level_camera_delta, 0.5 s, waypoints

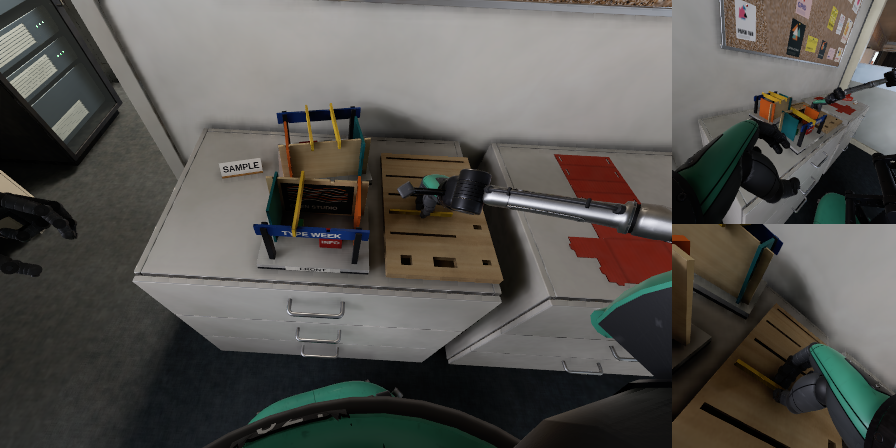R 224 562 441, 0 100 3, 5 -3 100, 5, tips 15 36 125, 23 58 126, 7 55 126, -10 40 66, -22 39 59. L -395 369 210, 73 64 -25, -45 17 -88, 45, tips 15 -17 125, 24 -77 125, 6 -77 126, -10 -41 66, -21 -39 60. Base. Head -14 50. Camera 1318, 2 82 57, 100 -2 0

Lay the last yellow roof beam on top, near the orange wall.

R500501500500500500495t501510496i499492498m499496497r500500497l501500498 L500500500500500500501t500500500i500500500r500500500l500500500 B500500500 E500500
